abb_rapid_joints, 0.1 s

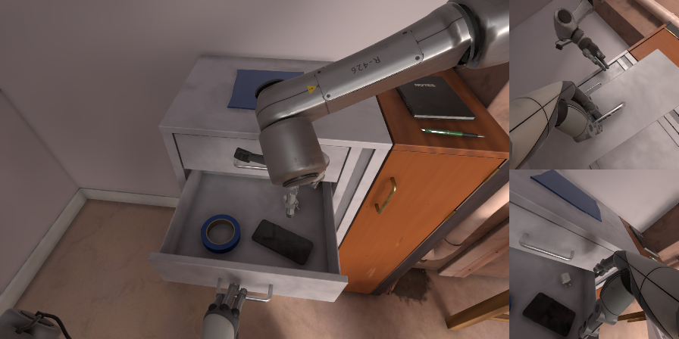R joints 105 35 -98 118 -112 87 -50, 493 -45 238, 0 -3 -100, 92 -40 1, 104, tips 9 -10 133, 25 112 135, 7 113 136, -11 44 71. L joints 13 35 -104 111 -84 -97 106, 308 68 61, 80 -10 -59, -59 6 -81, 5, tips 17 -41 134, 25 -63 136, 7 -61 135, -11 -47 60. Torso joints 702. Camera 133 10 685, 67 8 -74, 12 -99 0
T_ROB_R: MoveAbsJ [105.0,34.9,-98.0,117.9,-112.0,87.5,-49.9], vmax, fine, tool0;
T_ROB_R: g_MoveTo 103.7;
T_ROB_R: Set_thumb [8.7,-10.3,132.8];
T_ROB_R: Set_index [25.4,112.5,134.8];
T_ROB_R: Set_middle [7.2,112.8,135.5];
T_ROB_R: Set_ring [-11.2,43.5,71.3];
T_ROB_L: MoveAbsJ [13.4,34.6,-103.6,111.1,-84.0,-97.2,105.9], vmax, fine, tool0;
T_ROB_L: g_MoveTo 5.0;
T_ROB_L: Set_thumb [17.0,-40.9,133.9];
T_ROB_L: Set_index [25.4,-62.8,135.5];
T_ROB_L: Set_middle [6.7,-61.4,134.7];
T_ROB_L: Set_ring [-10.6,-46.7,60.3];
Set_torso [701.8];

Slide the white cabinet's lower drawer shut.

T_ROB_R: MoveAbsJ [109.3,39.1,-94.9,118.8,-106.2,88.7,-54.0], vmax, fine, tool0;
T_ROB_R: Set_thumb [9.0,-9.9,133.2];
T_ROB_R: Set_index [25.9,112.1,135.5];
T_ROB_R: Set_middle [7.1,112.7,135.0];
T_ROB_R: Set_ring [-11.2,43.3,70.7];
T_ROB_L: MoveAbsJ [13.5,34.7,-103.6,111.1,-83.9,-97.2,106.0], vmax, fine, tool0;
T_ROB_L: g_MoveTo 0.0;
T_ROB_L: Set_thumb [11.0,-55.8,128.8];
T_ROB_L: Set_index [24.2,-56.1,133.3];
T_ROB_L: Set_middle [6.3,-53.8,131.7];
T_ROB_L: Set_ring [-11.0,-46.1,60.4];
